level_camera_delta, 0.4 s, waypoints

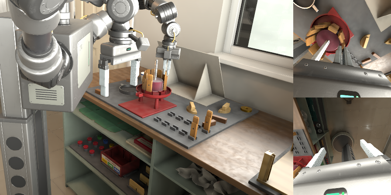R -52 270 734, 0 100 0, -59 0 -81, 110. L 127 404 1340, 0 100 0, 98 0 -18, 5. Base. Camera 598, 3 38 93, 100 -8 0

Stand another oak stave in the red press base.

R500500500 L500512500500500500495 B500500500
